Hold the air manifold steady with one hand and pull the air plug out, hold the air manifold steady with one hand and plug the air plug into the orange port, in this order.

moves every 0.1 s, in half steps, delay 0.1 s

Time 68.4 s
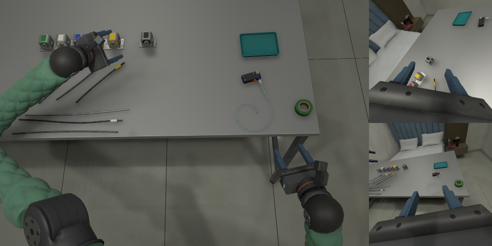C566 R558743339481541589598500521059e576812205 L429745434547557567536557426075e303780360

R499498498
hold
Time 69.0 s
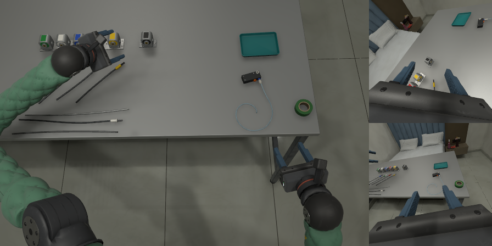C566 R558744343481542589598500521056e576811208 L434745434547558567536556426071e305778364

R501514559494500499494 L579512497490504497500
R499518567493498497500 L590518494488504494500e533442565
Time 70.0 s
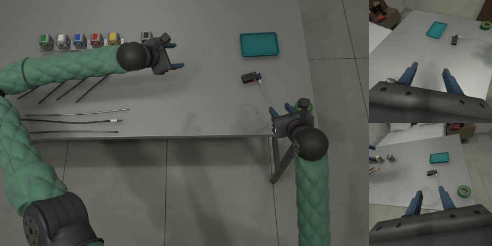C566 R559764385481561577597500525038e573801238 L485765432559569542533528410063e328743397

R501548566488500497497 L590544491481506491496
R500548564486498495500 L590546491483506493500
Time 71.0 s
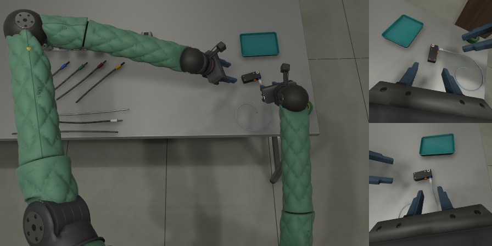C566 R559794419482575563596500527035e561792264 L531794432568571519527500404059e378701416

R492520520500500500500 L531522502e573484509
R496508508 L514510499
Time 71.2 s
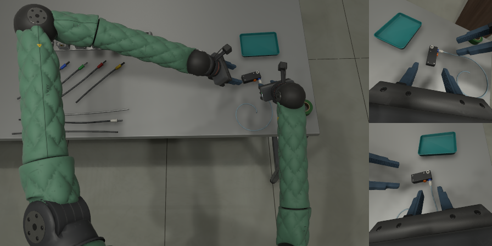C566 R558797422482576563596500527035e560792266 L534797432568571519527500404059e384699417

R498500501 L503502498
hold
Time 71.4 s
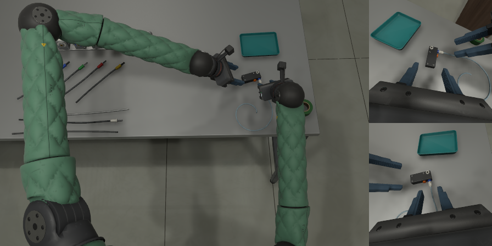C566 R558797422482576563596500527035e559792266 L535798432568571519527500404059e385699417

hold
hold
L500496497
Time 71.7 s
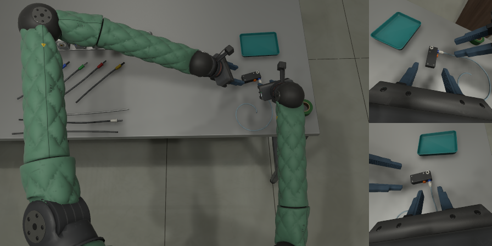C566 R558797422482575563596500527035e559792266 L535798432568571519527500404059e385699417

R499494496 L499494496
R498492494 L499492496
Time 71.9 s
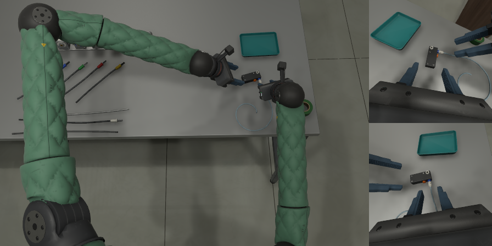C566 R558797422482575563596500527035e559792266 L535798432568571519527500404059e385699417

hold
hold
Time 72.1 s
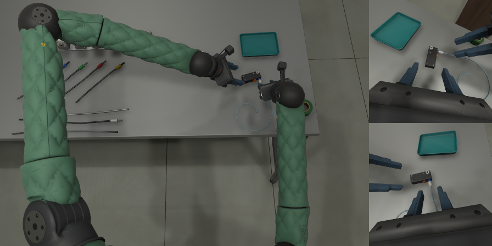C566 R558797422482575563596500527035e560792266 L535797432568571519527500404059e385699417

hold
R497500502 L509508499
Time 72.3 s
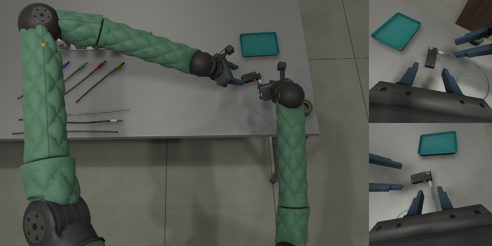C566 R558797422482575563596500527035e560792266 L535797432568571519527500404059e385699417

R495506506500500500497 L518518501499500498495e551494505
R495510511 L525526504e564492506
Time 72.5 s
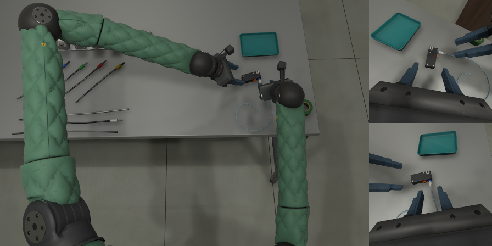C566 R557797423482575563596500527035e559792267 L537799432568571519527500404059e388699418

R495512511 L528526504500502500489e564498506
R497512510500500500495 L524522502e556504506
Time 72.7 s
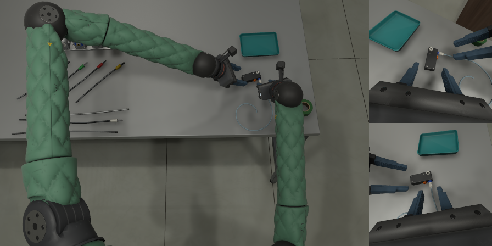C566 R557799424482576563596500527032e558792268 L540802433568571519527500404048e393699418

R496510508500500500490 L516516501e548508505
R495506506 L510508500e532506504
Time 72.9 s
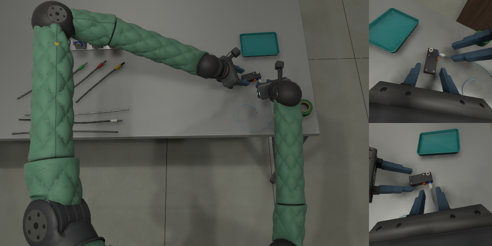C566 R557801426482576563596500527022e557792269 L542805434568571518526500403048e396699418

R496506505 Le527506503
L502496499
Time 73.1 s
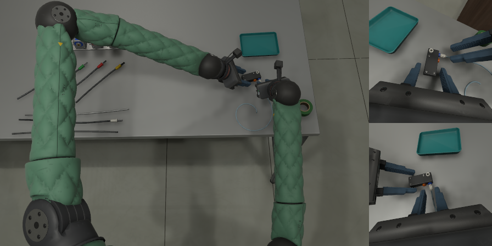C566 R556802427482576563596500527022e556792270 L543806434568571518526500403048e397700419

hold
L500498497
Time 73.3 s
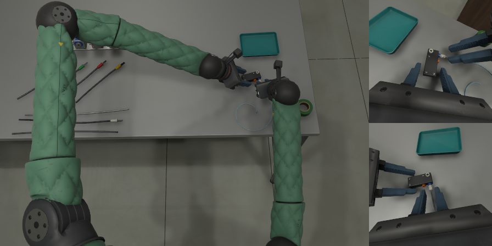C566 R556802427482576563596500527022e556792270 L543806434568571518526500403048e397700419

L499498496500500500460
L498496497500500500460
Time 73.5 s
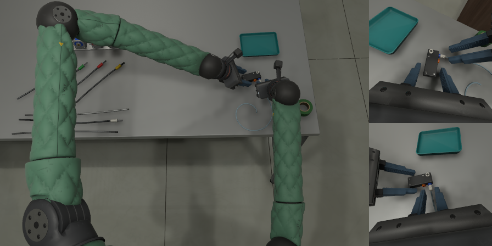C566 R556802427482576563596500527022e556792270 L543806434568571518526500403048e397700419

R499496498 L498496497500498500460
hold
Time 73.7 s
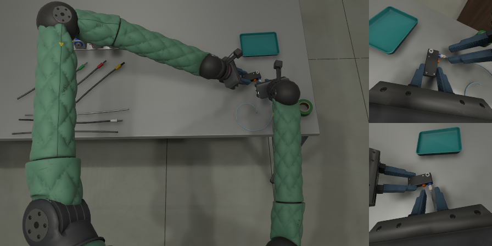C566 R556802427482576563596500527022e556792270 L543806434568571518526500404029e397700419

hold
hold
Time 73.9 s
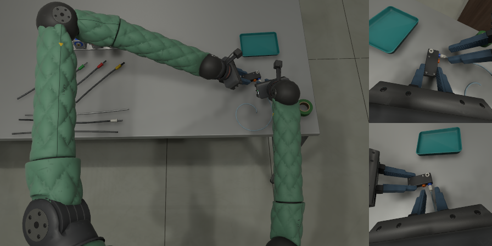C566 R556802427482576563596500527022e556792270 L543806434568571519527499404029e397700419

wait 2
R498504501
R497512507
R495516511502498499500
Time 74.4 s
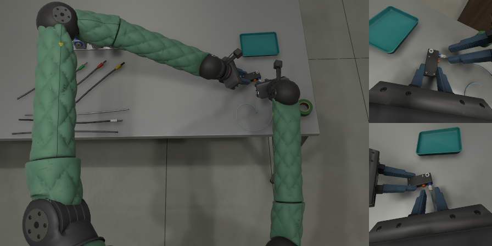C566 R556803428482576563596500527022e555792270 L543806434568571519527499404029e397700419

R496512508
R498506504
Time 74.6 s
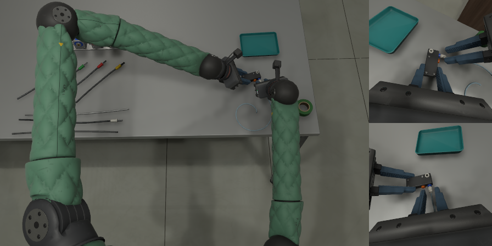C566 R556806429482575563596500528022e554792271 L543806434568571519527499404029e397700419

R498500501
R499498498
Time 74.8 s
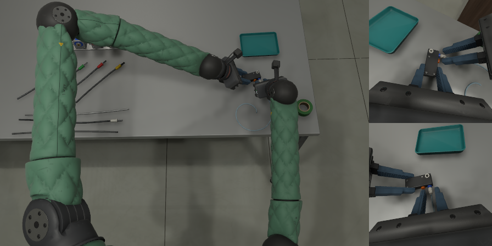C566 R556806430482575563596500528022e554792272 L543806434568571519527499404029e397700419

hold
R500496497500500500478
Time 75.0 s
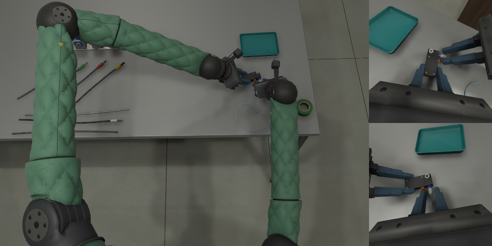C566 R555807430482575563596500528022e554792271 L543806434568571519527499404029e397700419

hold
hold
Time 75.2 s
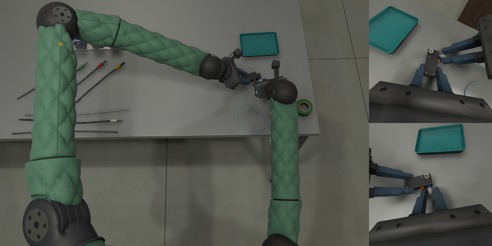C566 R555807430482575563596500528009e554792272 L543806434568571519527499404029e397700419

hold
R499496496
R500496493
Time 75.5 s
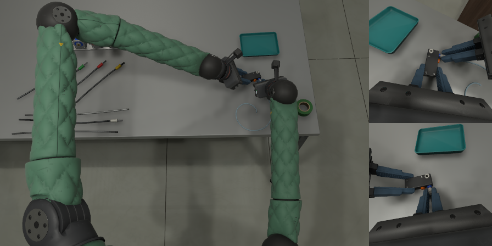C566 R555807430482575563596500528008e554792272 L543806434568571519527499404029e397700419

R502496489
R502496486
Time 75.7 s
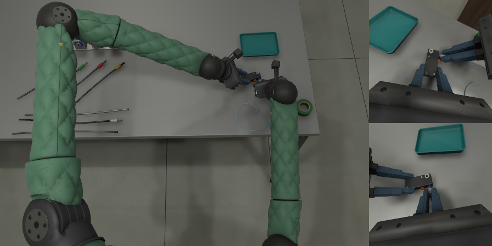C566 R556807429482575563596500528008e555792271 L543806434568571519527500404029e397700419

R503496483
R502496479
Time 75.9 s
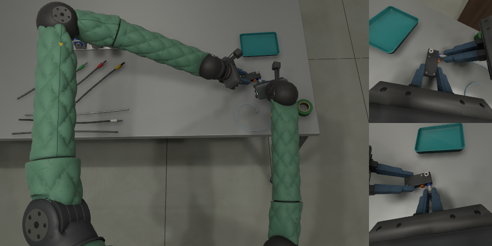C566 R556807428482575563596500528008e555793269 L543806434568571519527499404029e397700419

R498496480
R491496481e491510501
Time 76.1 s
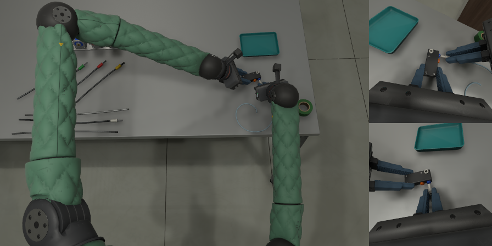C566 R556807426482575563596500528008e556794267 L543806434568571519527499404029e397700419

R486496488
R484496495
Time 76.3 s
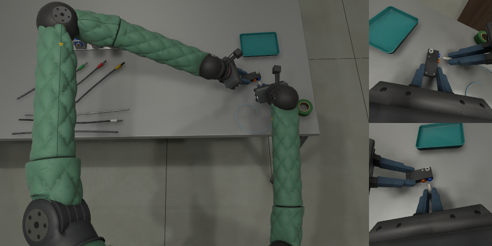C566 R555807424482575563596500528008e556796267 L543806434568571519527499404029e397700419

R486496501
R490496503
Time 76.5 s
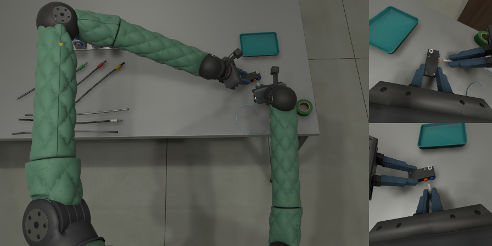C566 R553807424482575563596500528008e555796267 L543806434568571519527499404029e397700419

R494496502
R498496501
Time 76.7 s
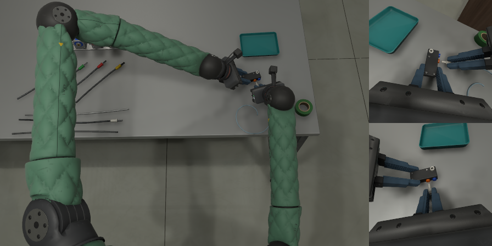C566 R553807425482575563596500528008e555796267 L543806434568571519527499404029e397700419

R498496501
hold
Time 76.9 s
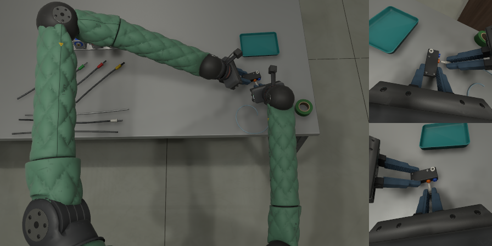C566 R553807425482575563596500528008e555796268 L543806434568571519527499404029e397700419

R498496497
hold
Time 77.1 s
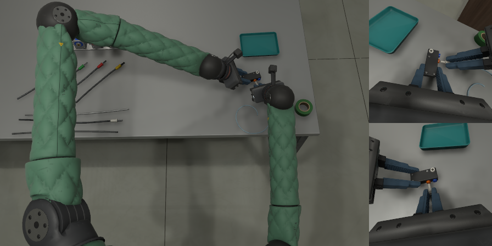C566 R552807426482575563596500528008e555796268 L543806434568571519527499404029e397700419

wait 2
R499496498
R497496500
hold
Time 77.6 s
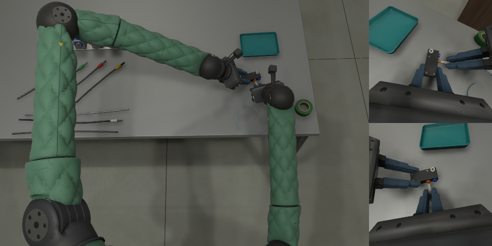C566 R552807426482575563596500528008e555796268 L543806434568571519527499404029e397700419

R497494500
R498494501
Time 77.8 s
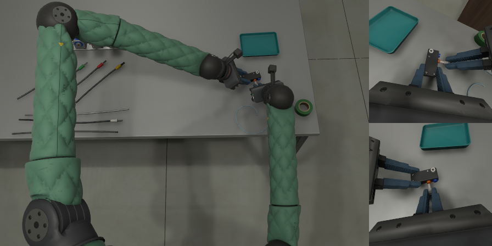C566 R552807426482575563596500528008e555795268 L543806434568571519527499404029e397700419

R498496501
R498496501
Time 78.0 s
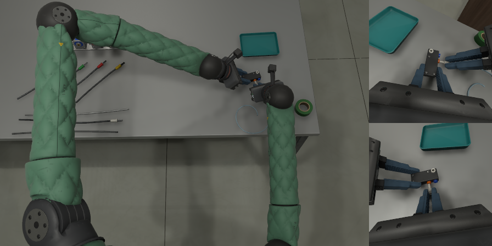C566 R552807426482575563596500528008e554795269 L543806434568571519527499404029e397700419

R497496502
R497496502
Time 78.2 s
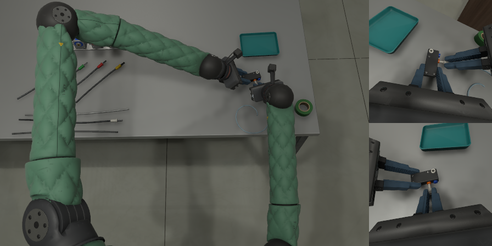C566 R552807427482575563596500528008e554795269 L543806434568571519527499404029e397700419

hold
R499496498
